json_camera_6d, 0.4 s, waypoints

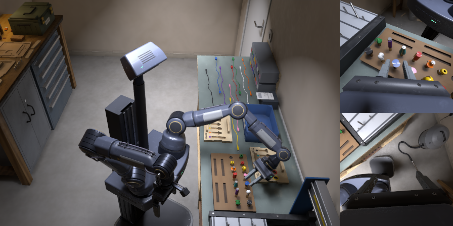R -17 351 1219, 0 75 66, -52 56 -64, 110. L 416 355 1625, -70 67 26, -34 -62 70, 36. Base. Camera 1426, 0 -75 -66
{"right": {"position": [-0.017, 0.351, 1.219], "rotation": [0.852, 0.346, -0.393, -0.524, 0.563, -0.639], "gripper": 0.110}, "left": {"position": [0.416, 0.355, 1.625], "rotation": [-0.631, -0.406, -0.662, -0.337, -0.625, 0.704], "gripper": 0.036}, "base": [0.000, 0.000, 0.000]}

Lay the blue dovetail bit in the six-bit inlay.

{"right": {"position": [-0.016, 0.351, 1.219], "rotation": [0.852, 0.346, -0.394, -0.524, 0.563, -0.639], "gripper": 0.110}, "left": {"position": [0.418, 0.388, 1.653], "rotation": [-0.624, -0.410, -0.665, -0.338, -0.626, 0.703], "gripper": 0.036}, "base": [0.000, 0.000, 0.000]}
